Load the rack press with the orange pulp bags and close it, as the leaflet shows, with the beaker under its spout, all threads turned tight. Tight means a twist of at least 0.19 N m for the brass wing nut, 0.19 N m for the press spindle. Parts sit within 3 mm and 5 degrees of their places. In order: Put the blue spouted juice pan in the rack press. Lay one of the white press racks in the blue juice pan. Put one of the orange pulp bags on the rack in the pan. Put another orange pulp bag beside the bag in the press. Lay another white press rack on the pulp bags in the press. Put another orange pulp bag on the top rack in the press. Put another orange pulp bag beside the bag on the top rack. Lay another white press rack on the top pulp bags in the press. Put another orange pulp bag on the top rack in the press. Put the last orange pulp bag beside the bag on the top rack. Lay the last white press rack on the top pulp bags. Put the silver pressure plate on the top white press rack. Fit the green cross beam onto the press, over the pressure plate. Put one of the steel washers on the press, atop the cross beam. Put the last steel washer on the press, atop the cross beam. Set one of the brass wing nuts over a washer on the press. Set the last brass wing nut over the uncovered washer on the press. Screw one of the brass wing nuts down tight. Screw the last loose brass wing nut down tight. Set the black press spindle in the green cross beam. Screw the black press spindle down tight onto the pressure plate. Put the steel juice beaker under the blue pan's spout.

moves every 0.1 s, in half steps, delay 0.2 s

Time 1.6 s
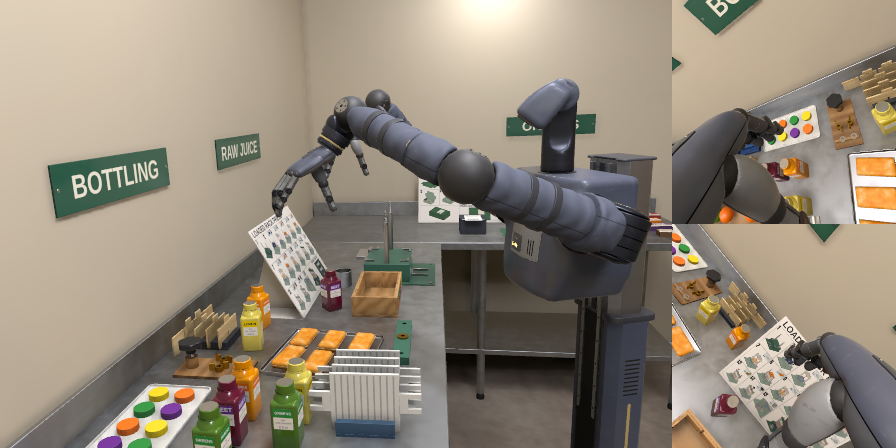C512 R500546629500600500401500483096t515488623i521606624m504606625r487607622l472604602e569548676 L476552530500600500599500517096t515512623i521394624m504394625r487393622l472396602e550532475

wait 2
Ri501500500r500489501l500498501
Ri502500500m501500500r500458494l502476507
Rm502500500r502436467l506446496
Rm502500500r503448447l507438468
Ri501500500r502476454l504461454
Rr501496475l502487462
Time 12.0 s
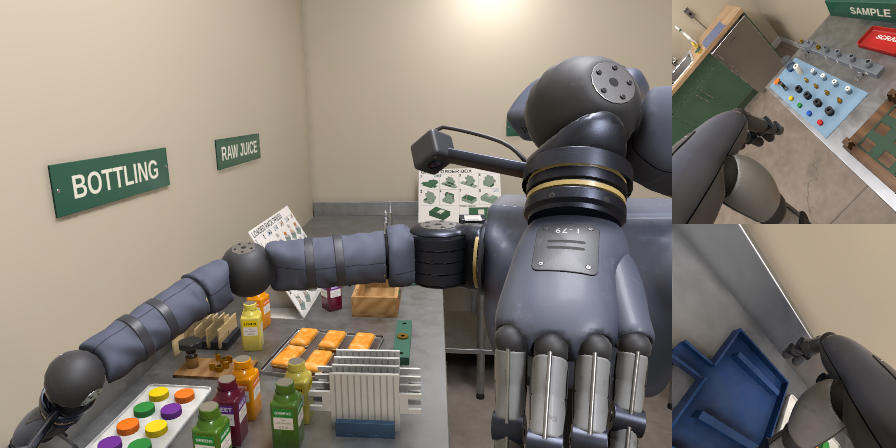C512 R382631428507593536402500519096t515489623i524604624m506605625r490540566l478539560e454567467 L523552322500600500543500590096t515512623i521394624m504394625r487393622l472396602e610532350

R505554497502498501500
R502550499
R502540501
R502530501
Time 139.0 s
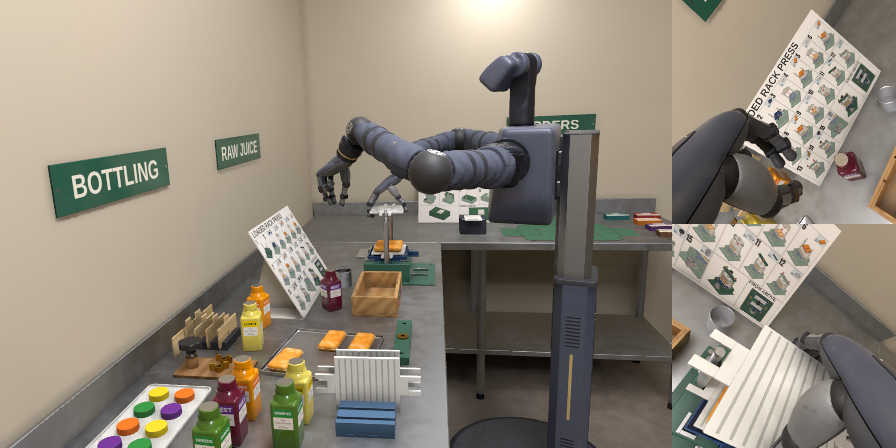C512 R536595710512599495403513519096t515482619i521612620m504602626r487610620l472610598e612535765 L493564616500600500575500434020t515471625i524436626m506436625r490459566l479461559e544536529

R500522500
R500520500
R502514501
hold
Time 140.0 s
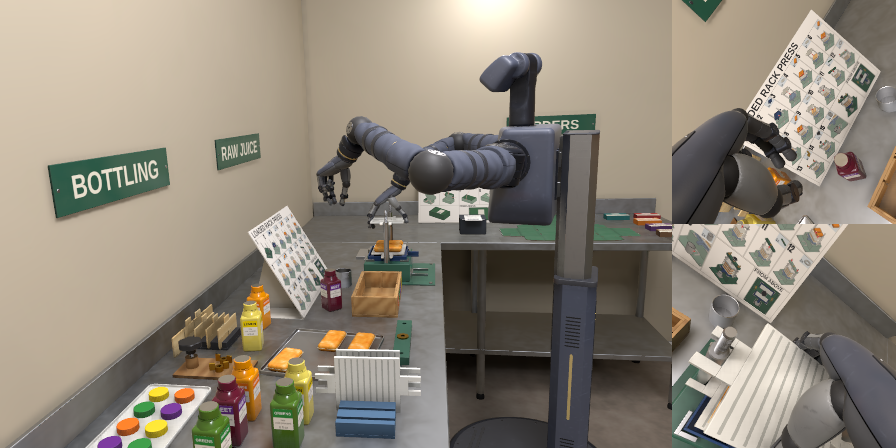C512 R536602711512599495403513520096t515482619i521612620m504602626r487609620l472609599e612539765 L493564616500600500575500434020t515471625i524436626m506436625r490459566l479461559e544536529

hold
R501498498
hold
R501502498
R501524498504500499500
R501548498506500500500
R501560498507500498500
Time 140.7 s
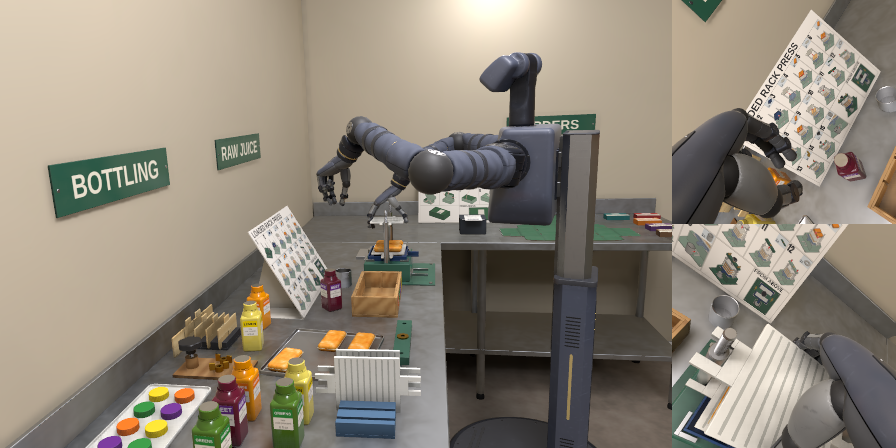C512 R536603710512599495403513520096t514482619i521612620m504602626r487609620l472609599e611540765 L493564616500600500575500434020t515471625i524436626m506436625r490459566l479461559e544536529

R499560498507500498500
R501558498509500499500t499506502i501496502e481520488
R501554498
R501538498504500499500
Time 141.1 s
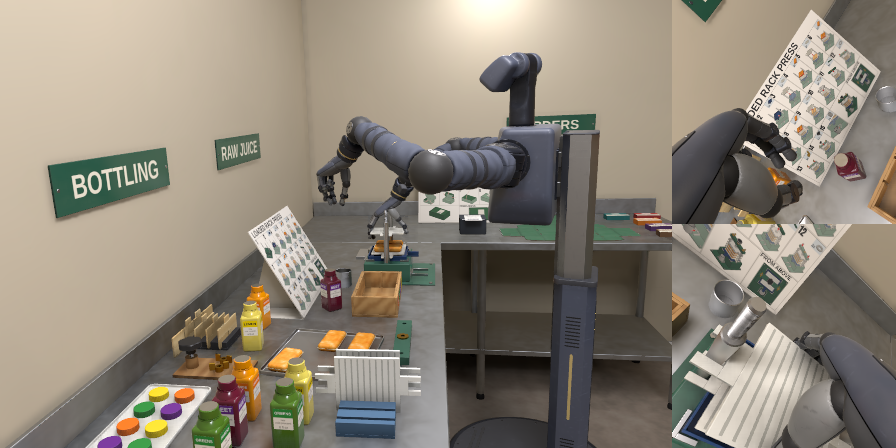C512 R536615711514599500403513520096t514481619i521612620m504602626r487609620l472609599e608545763 L493564616500600500575500434020t515471625i524436626m506436625r490459566l479461559e544536529

R501524498
R501514498
hold
Rt500507502m500497502
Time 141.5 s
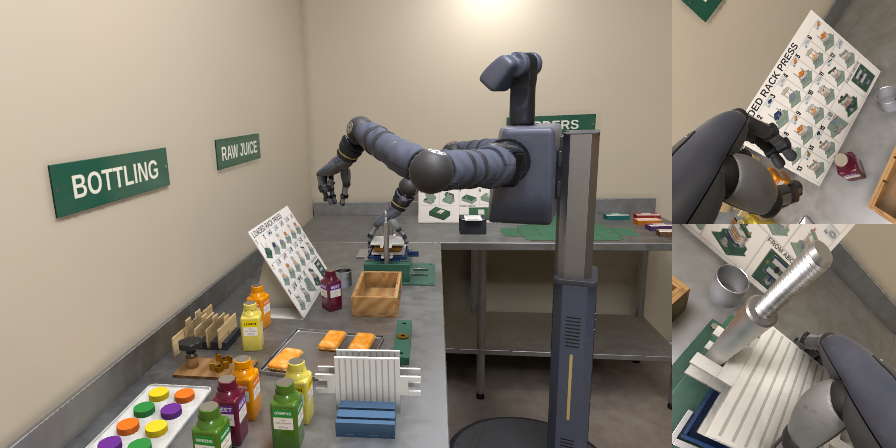C512 R536621711513599503403512521096t514481619i521613620m504601625r487609621l472609599e606548762 L493563616499600500575501434020t515471625i524436626m506436625r490459566l479461559e544536529

hold
R502510499
R502504499
R501496498
R501490498
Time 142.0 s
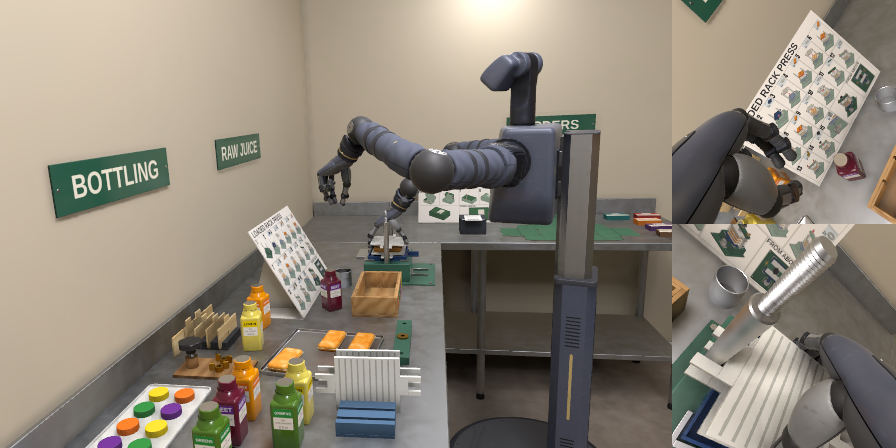C512 R536621711512599503403511521096t514481620i521613620m504601625r487609621l472609599e607548762 L493563616499600500575501434020t515471625i524436626m506436625r490459566l479461559e544536529

R501484498
hold
hold
R501496498m500494500
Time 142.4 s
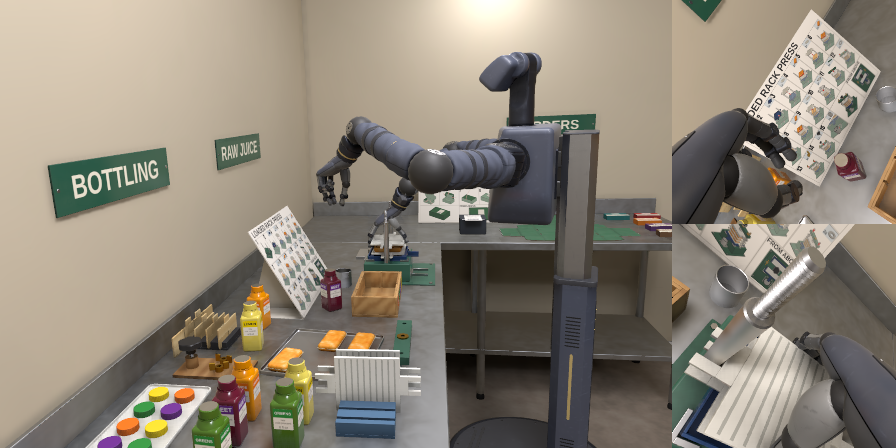C512 R536620711514599503403513521096t515481620i521612620m504602626r487609621l472609599e607547762 L492564616500600500575500434020t515471625i524436626m506436625r490459566l479461559e544536529

hold
R499498498
R501504498498500501500
R501512498496500501500
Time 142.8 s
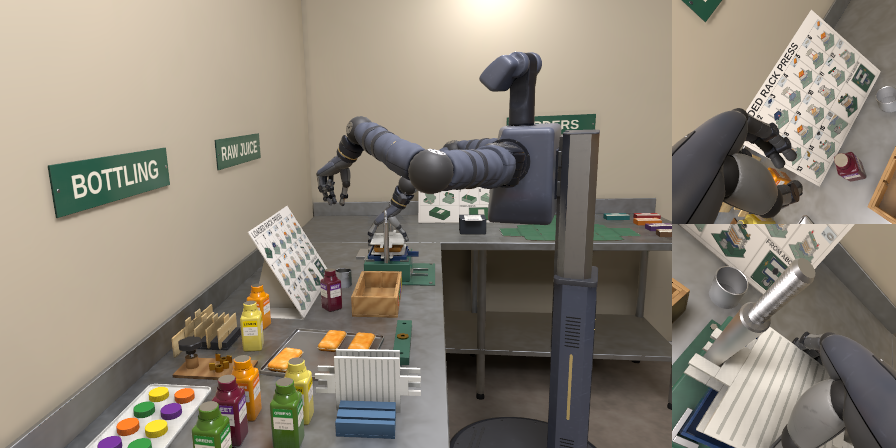C512 R536619711514599503403513521096t515481620i521612620m503601626r487609621l472609599e607546762 L492564616500600500575500434020t515471625i524436626m506436625r490459566l479461559e544536529

R502516501496498501500
R502516501496498501500
Ri501495502m501497501
R502510499
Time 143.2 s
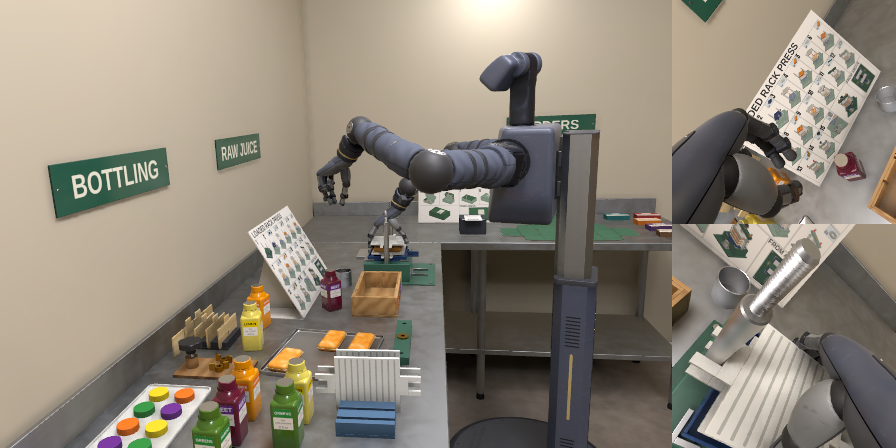C512 R536621711513599500403513519096t515481620i522613620m503601625r487609621l472609599e608548762 L493564616500600500575500434020t515471625i524436626m506436625r490459566l479461559e544536529

hold
hold
hold
hold
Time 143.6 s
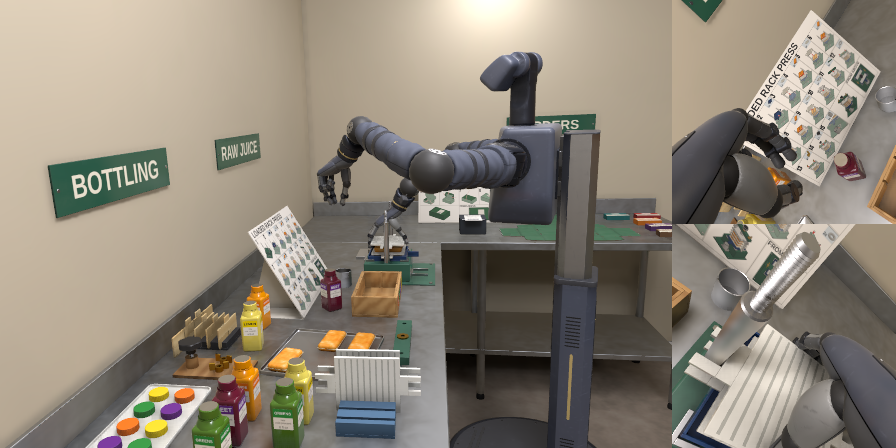C512 R536621711512599500403511520096t515481620i522612620m504601625r487609621l472609599e608549763 L493564616499600500575500434020t515471625i524436626m506436625r490459566l479461559e544536529

hold
hold
hold
hold
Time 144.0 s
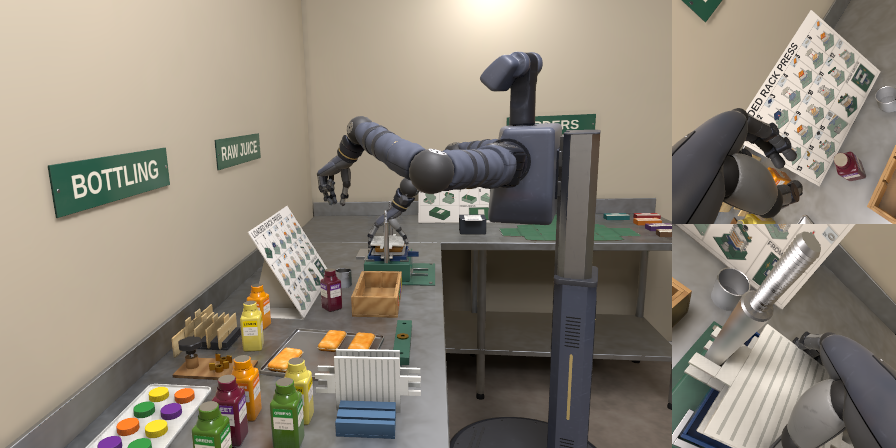C512 R536621711511599500403511520096t515481620i522612620m504601625r487609621l472609599e608549763 L493563616499600500575500434020t515471625i524436626m506436625r490459566l479461559e544536529

hold
hold
R502502501
R502494499
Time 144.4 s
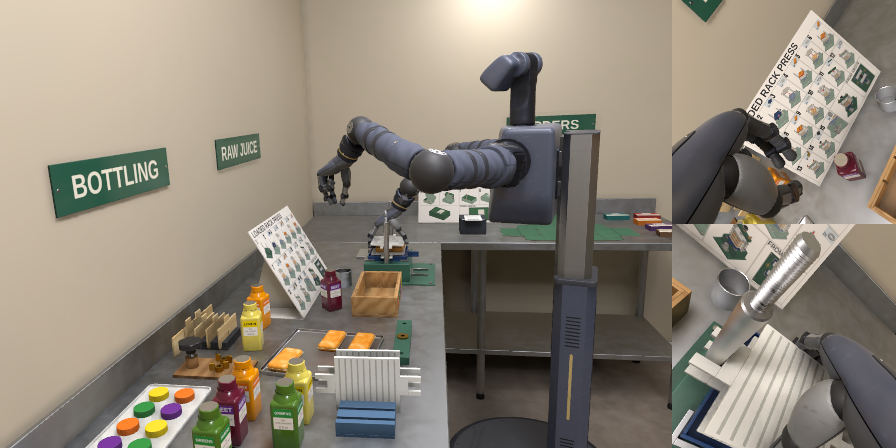C512 R536621711511599500403511520096t515481620i522612620m504601625r487609621l472609599e608549763 L493563616499600500575501434020t515471625i524436626m506436625r490459566l479461559e544536529

R500488500
R500484500
R501486498
hold
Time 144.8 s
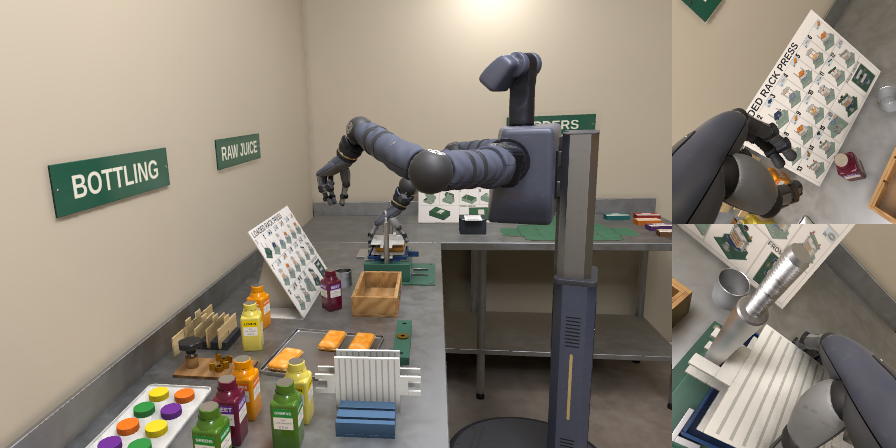C512 R536620711513599499403513519096t516481620i522612620m504602626r487609621l472609599e608547763 L492564616500600500575500434020t515471625i524436626m506436625r490459566l479461559e544536529

hold
R500500500
hold
R500508500
R500516500e495502496
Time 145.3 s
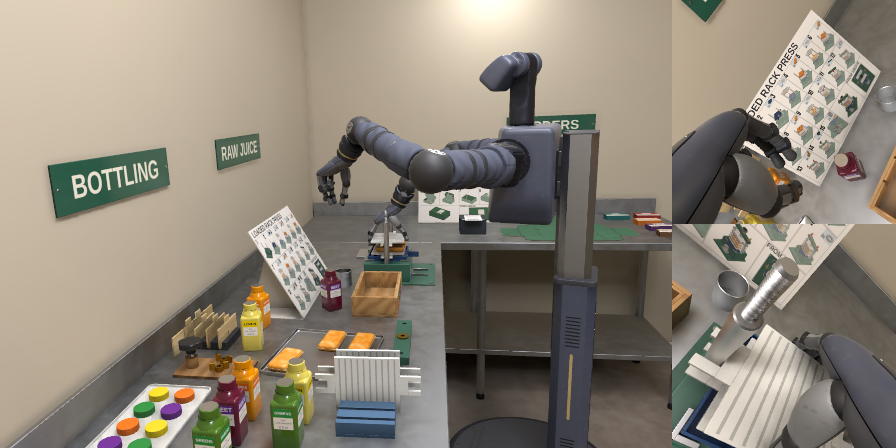C512 R536619711513599499403513519096t515481620i522612620m504602626r487609621l472609599e608547763 L493564616500600500575500434020t515471625i524436626m506436625r490459566l479461559e544536529

R500520500
R499518502t498506502i499495502m500495501r501497501
R502516501
hold
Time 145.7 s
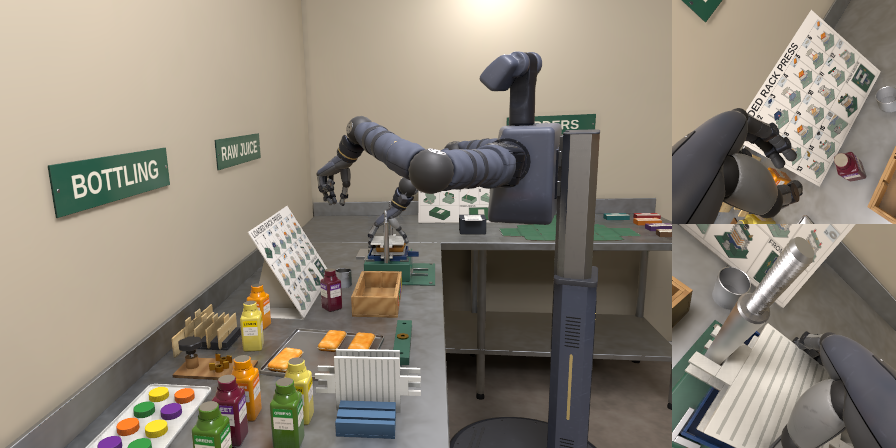C512 R536621711513599500403512519096t516481620i522612620m504601625r487609621l472609599e608548763 L493563616500600500575500434020t515471625i524436626m506436625r490459566l479461559e544536529

hold
R502506501
R504498501t497507501i500496501m500498501
R502490501
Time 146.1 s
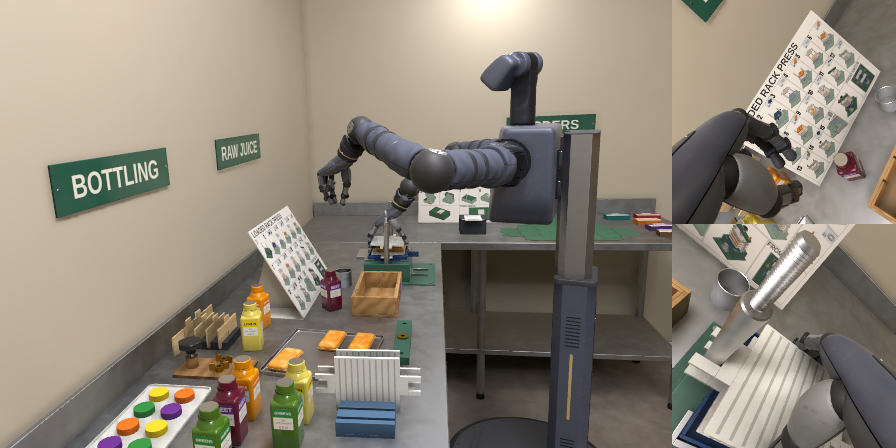C512 R536621711511599500403511519096t515481620i521612620m504600625r487609621l472609599e608548763 L493564616499600500575501434020t515471625i524436626m506436625r490459566l479461559e544536529

R501486502
R500488500499500498500m500495501
hold
R500498500
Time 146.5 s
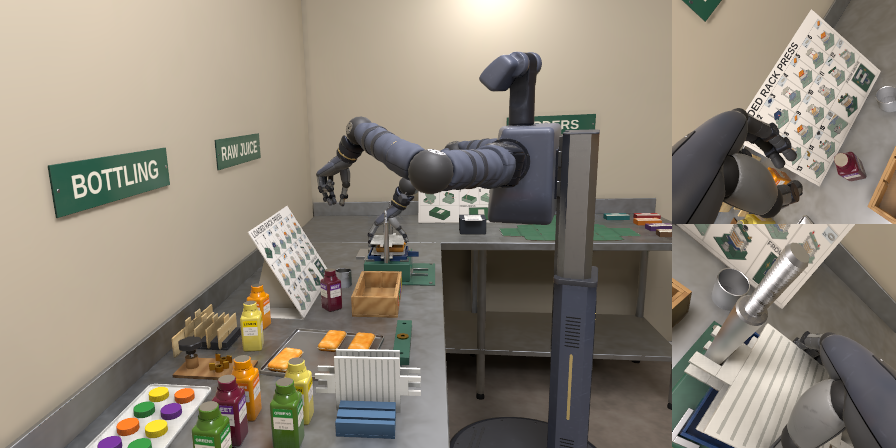C512 R536620711513599500403513519096t515482619i521612620m504602626r488609620l472609599e608547763 L492564616500600500575500434020t515471625i524436626m506436625r490459566l479461559e544536529

hold
hold
R502506501504500501500
R501514502507502504500
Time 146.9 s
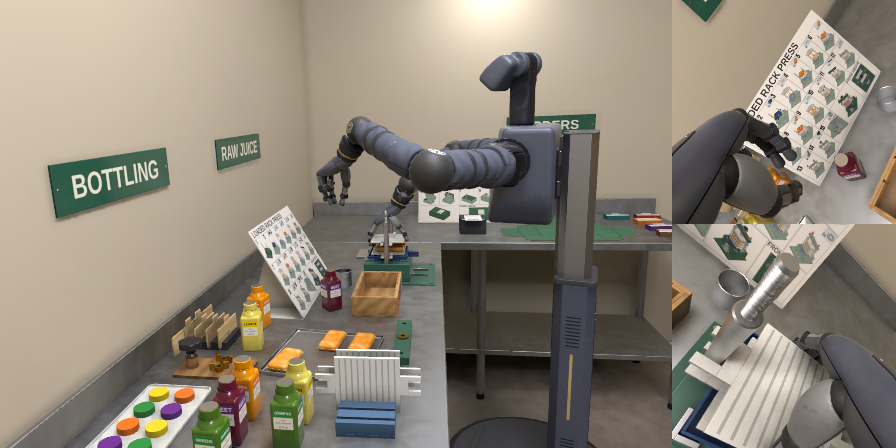C512 R536619711514599499403514519096t515482619i521612620m504602626r488609620l472609599e608547763 L493564616500600500575500434020t515471625i524436626m506436625r490459566l479461559e544536529

R502514501506500506500
R502510501505500506500
R502508501
hold
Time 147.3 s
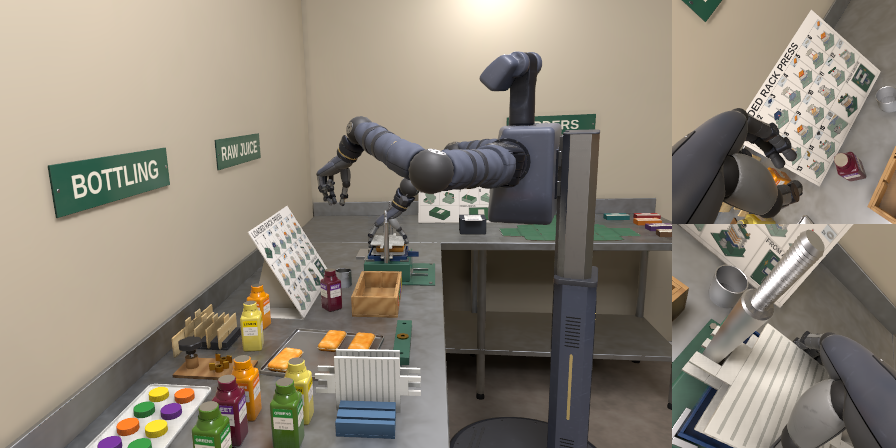C512 R536621711511599503403510520096t515482619i521612620m504602626r488609620l472609599e608548763 L493564616500600500575500434020t515471625i524436626m506436625r490459566l479461559e544536529

hold
hold
R502504501 Lt500502500i500496500m500499500
Lt499516502i501479500m500488501r500501505l500501501
Lt499540498i500457495m500467499r499491529l501502514
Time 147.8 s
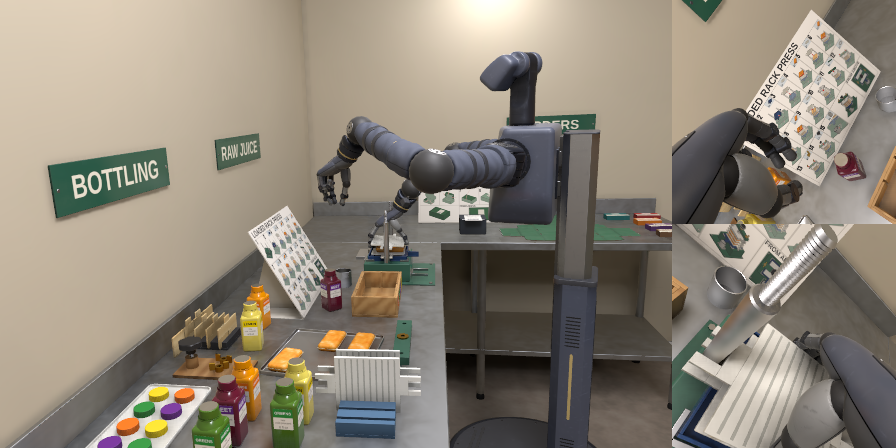C512 R536622711509600504402508520096t515481619i521612620m504601626r488609620l472609599e608549763 L493564616500600500575500434020t515471625i524436626m506436625r490459566l479461559e544536529

Lt500555487i499445485m498447490r495455548l497481540
Lt498547483i497459485m498451486r498423538l492439540
Ri501496502r500498501 Lt500530483i496479489m498465484r499424512l489417513
Lt500513490i498489492l492431485
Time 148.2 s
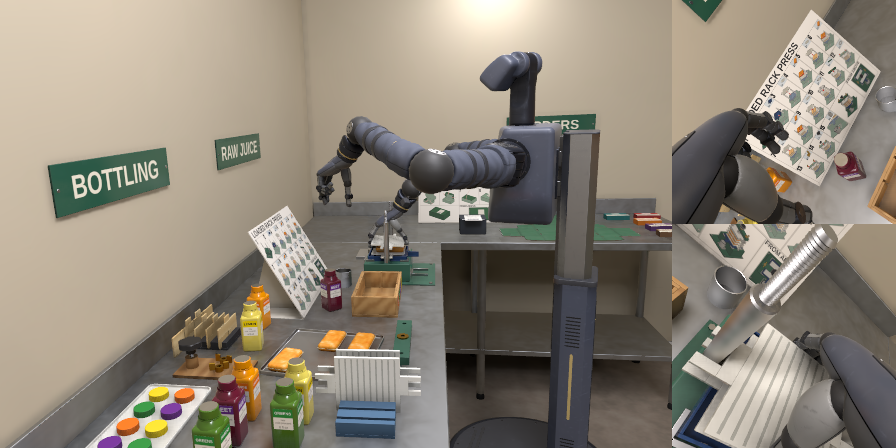C512 R536622711509600504402508520096t515482619i521612620m504602626r488609620l472609599e608549763 L493564616500600500575500434090t515506624i524396622m506405625r489452596l479462576e544536529

Lt501505495r501481492l499471483
Lr500489494l501492491
L488514484500486500500t501493506i500510508m500509508r500505506l503511510
R500502500 L468540453498464499500t500488510i500512510m500512510r500510509l502512510
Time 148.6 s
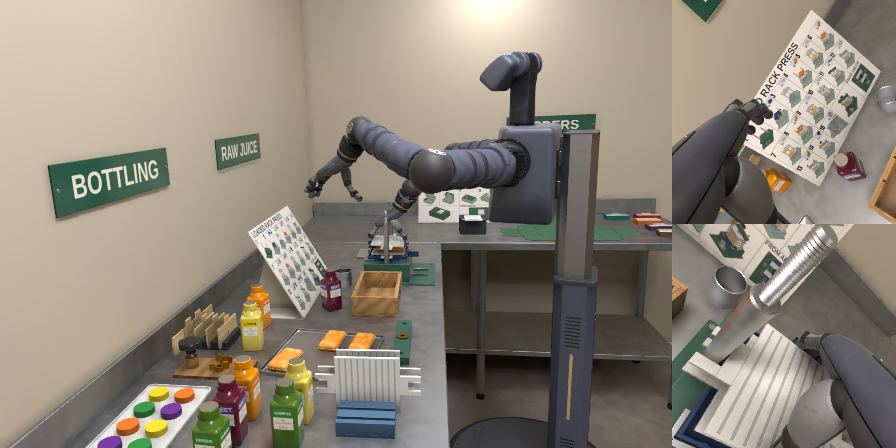C512 R536622711509600504402508520096t515482619i522612620m504602626r487610620l472609599e608549763 L493564616500600500575500434096t515536607i521371608m504370609r488375608l470379588e544536529

R500500500t499503501i500498501m500498501r500498501 L457558428498448499500t500489509i500512510m500512510r500512509l501512510
Rt499500500i499500500m499500500r500500501 L454558417498444501500t500491506i500513508m500513508r500513508
R502482501t500498499i500502499m500501500r500502499l500502499 L457556414498444501500t500494503i500508505m500508505r500505503
R502448501t498498498i500503498m500503500r500503498l500503498e505468506 L459554414498442501500i500507504m500506503r500505503
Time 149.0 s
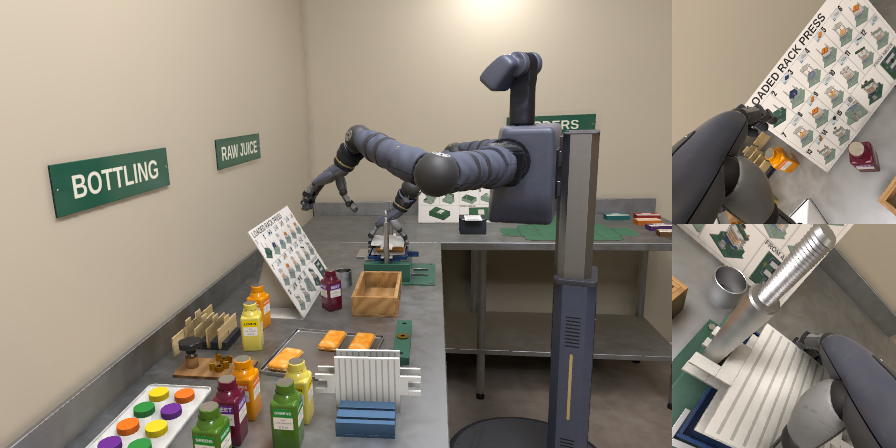C512 R536622711509599504402509520096t515481619i522612620m504602626r487610620l472609599e608549763 L487571607500600499588500453096t515526615i521381616m504381618r488382615l473393600e547538527

R500420500t501496498i501504497m500504500r500503498l500504497e505450506 L459556416498442501500t500496502i500504502m500504502r500503502
R500410500t500495497i500506496m500510496r500507495l500504496e505446504 L459556416498442501500t500494504i500503502
R502412507t498498499i500503498m500511493r500506495 L461558417498442501500t500496501i500505502m500503501
R508414521499500502500t500499499i499500500m500511492 L462562419498442499500t500504498i500501501m500501501
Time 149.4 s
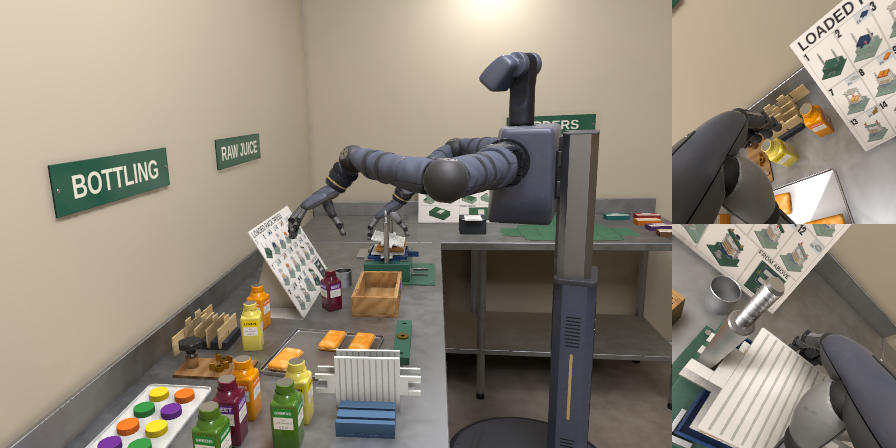C512 R536612711510599503403509520096t514478618i522615618m504606626r487613619l472612597e609543764 L478583589500600498600500494096t515520619i521391622m504390623r488389619l472394601e551540523

R516420545499500504500m500506496 L463566422498444499500t500495501i500501500
R524428572499500504500 L465568424496444499500t500498501i500498499
R533436585497500503500i500500501 L466570427496444499500
R538440587496500505500 L467574429496444499500e467510527
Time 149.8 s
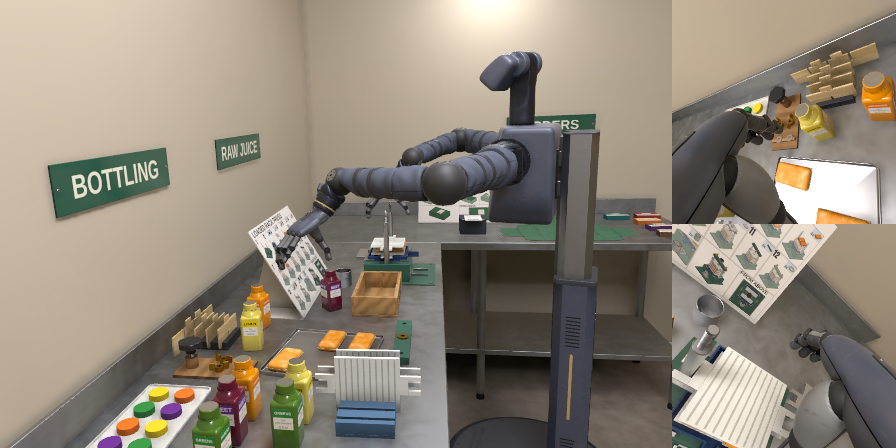C512 R538594716509600503402508520096t515476616i521617616m504618618r487619614l473613596e616534767 L469596571502600497593499536096t515518620i521393624m504392624r488391621l472394601e550542524

R543440584498500506500 L469578430498442499500e463508533
R549440580498498506500e598490513 L470582434498442499500e458518542
R553442579499498504500 L469586438498442499500
R555446581499500504500 L470592447498444499500
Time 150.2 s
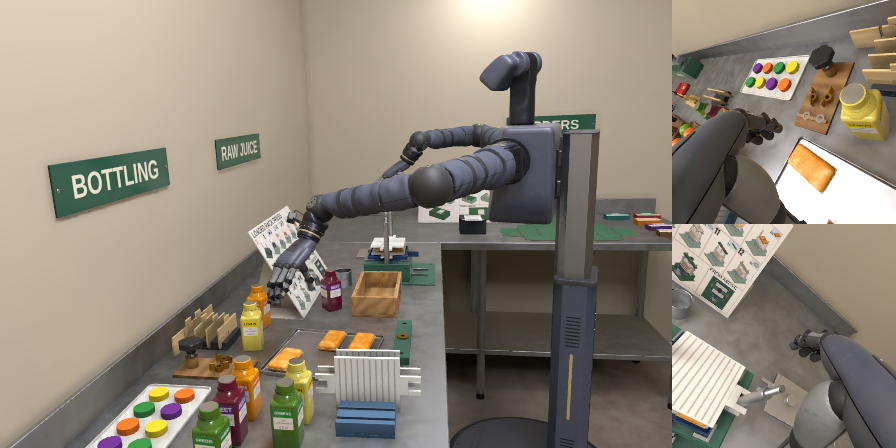C512 R547579736504600501402504520096t515476616i521618617m504618618r487619614l473613596e642531773 L461615553505600497566499575096t515514621i521392623m504392625r488391621l472394601e540545533

R553450585499500504500 L476572461498456499500
R555452586499500504500 L488534484
R545464566 L499506498
R524482530 L504498501499500502500
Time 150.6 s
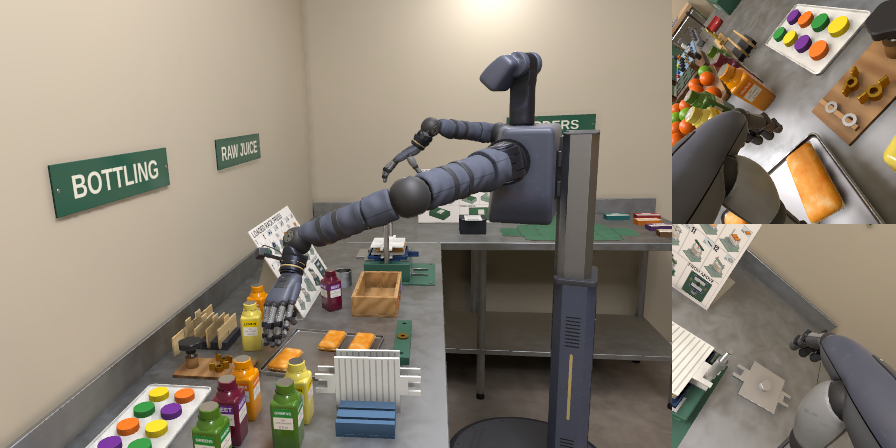C512 R559567754501600500402500519096t515476616i521618617m504618618r487619614l473613596e661533773 L456631543507600498535499594096t515514621i521392623m504392625r488391621l472394601e532552543

hold
R496500499
hold
hold
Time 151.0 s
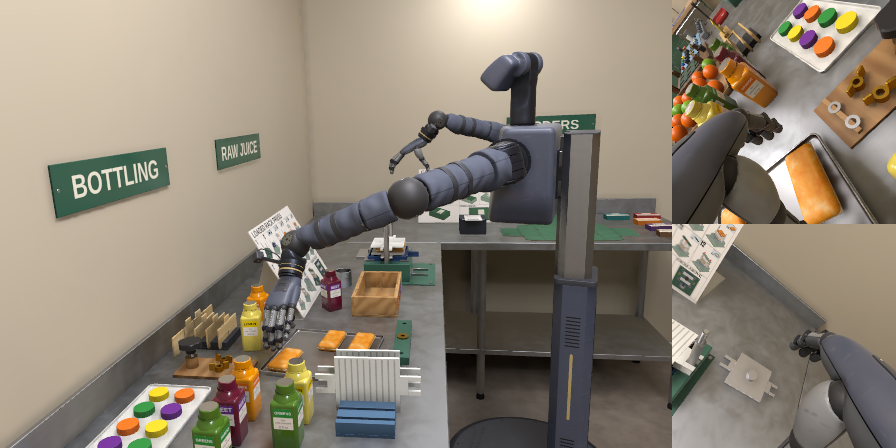C512 R564563760500600500402500519096t515476616i521618617m504618618r487619614l473613596e664534772 L456631544506600498535500594096t515514621i521392623m504392625r488391621l472394601e533552543

hold
R504500501 L500496500
hold
hold
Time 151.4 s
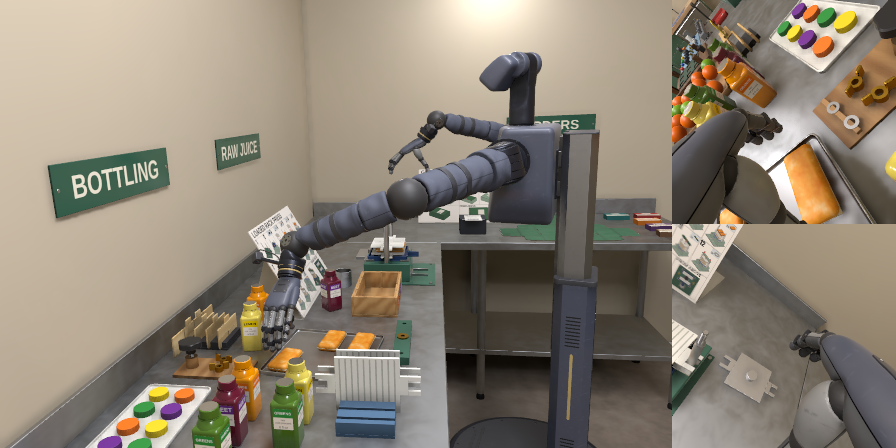C512 R563564760500600500402500519096t515476616i521618617m504618618r487619614l473613596e664534772 L456631544506600498535500594096t515514621i521392623m504392625r488391621l472394601e533552543

L499500502
hold
L502502501
L500520500500502500500
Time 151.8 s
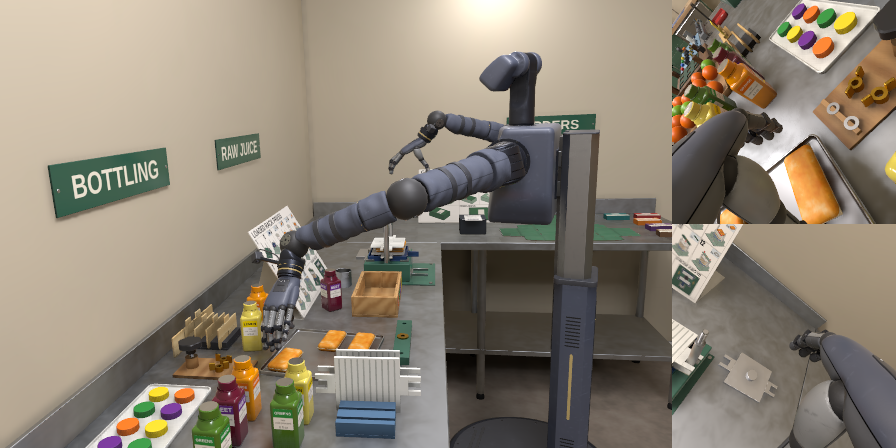C512 R563564760500600500402500519096t515476616i521618617m504618618r487619614l473613596e664534772 L456631544506600498535500594096t515514621i521392623m504392625r488391621l472394601e533552543

L498540499500504500500
L498548499
L500546500500502500500
L502538501
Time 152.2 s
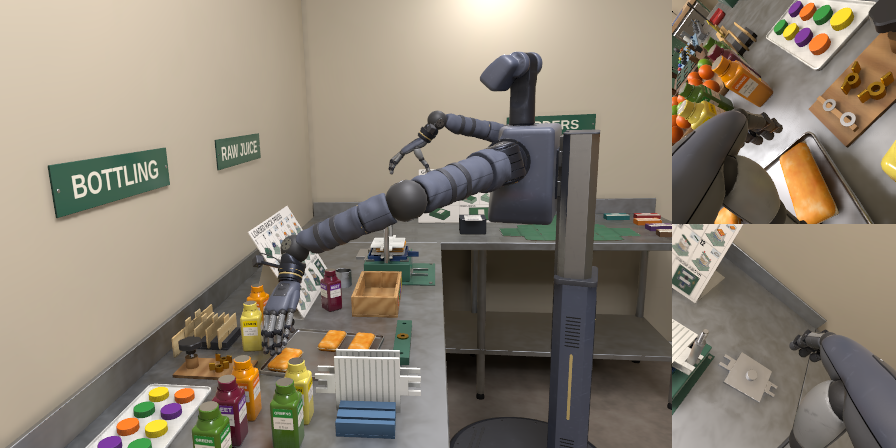C512 R563564760500600500402500519096t515476616i521618617m504618618r487619614l473613596e664534772 L455637544506600498537500593096t515514621i521392623m504392625r488391621l472394601e532555545

L502528501
L501514498
hold
hold
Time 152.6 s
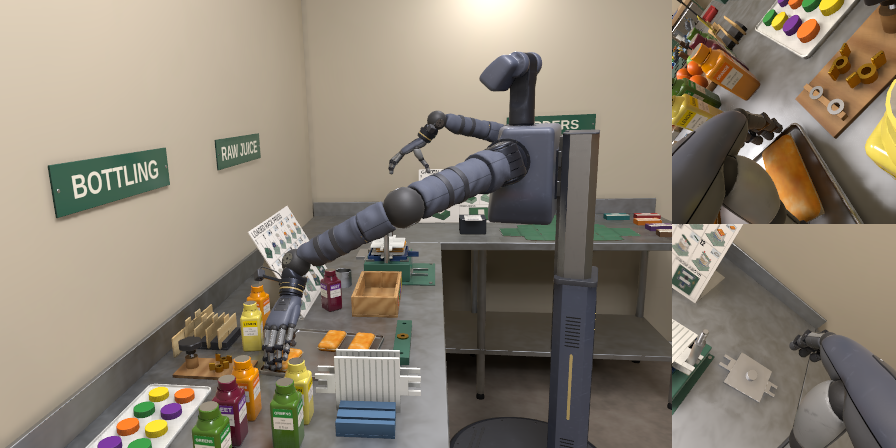C512 R563564760500600500402500519096t515476616i521618617m504618618r487619614l473613596e664534772 L456644544506600498537500593096t515514621i521392623m504392625r488391621l472394601e531559547

Lt500498502i500504502m500505501r500504501l500504503
Lt500497502m500506501r500505501l500505503
Lt500496502i500504502
Lt500495501i500504501m500501500r500506500
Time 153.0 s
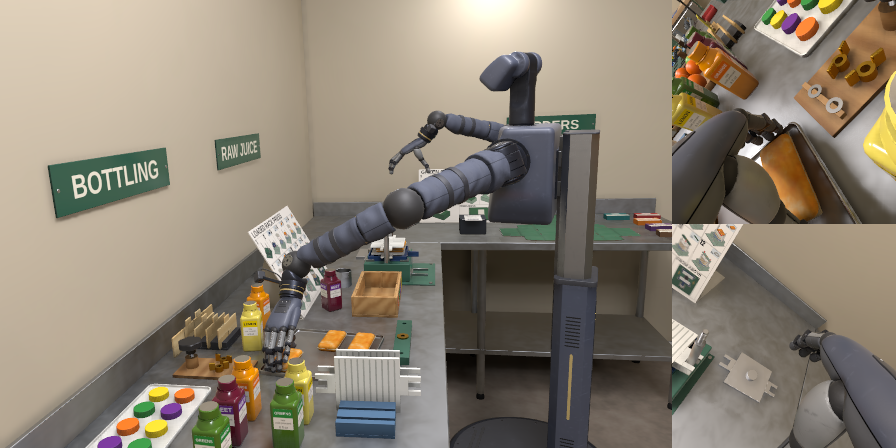C512 R563564760500600500402500519096t515476616i521618617m504618618r487619614l473613595e664534772 L456644544506600498537500593096t515514622i521393624m504394625r488393621l472396602e531559547

L499500502t500496501i500499500r500505500
Lt500498500i499500500m500502500l500502501
Lt500495502i500502501m500504501r500501500
Lt500490503i500506502m500506501r500502501
